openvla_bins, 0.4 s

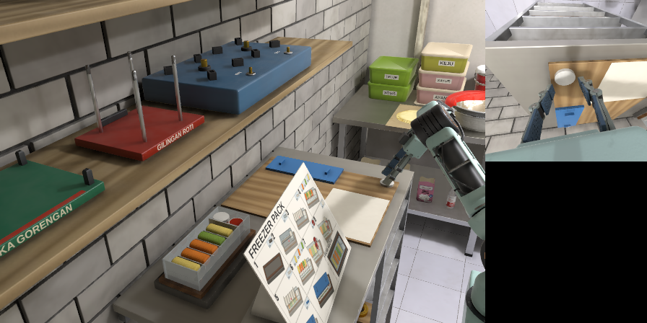R 526 49 1551, -44 74 51, -23 45 -86, 59. Base. Camera 825, -5 -89 -46

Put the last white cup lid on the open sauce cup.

129 133 130 128 128 128 109 128 128 128
